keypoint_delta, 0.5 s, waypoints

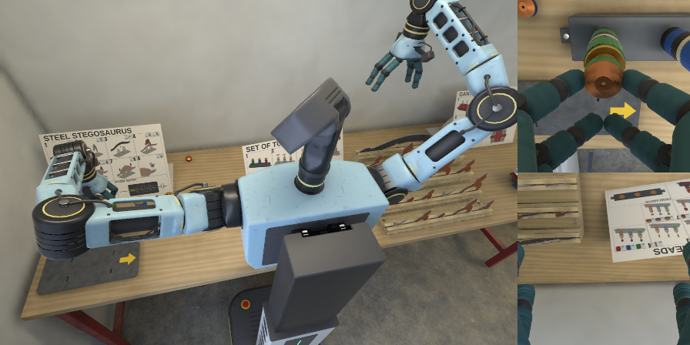R 417 390 740, 0 100 0, -98 0 -20, 112, tips 19 -66 131, 19 66 131, -19 66 131, -19 -66 131. L -475 743 525, 0 100 0, 98 0 21, 23, tips 19 19 131, 19 -20 131, -19 -8 127, -19 8 127. Base. Camera 922, 3 74 68, 100 -5 0

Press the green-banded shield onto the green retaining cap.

R500500500 L501506500484500496517500503t500472485i500542474m500528482r500473482 B500500500
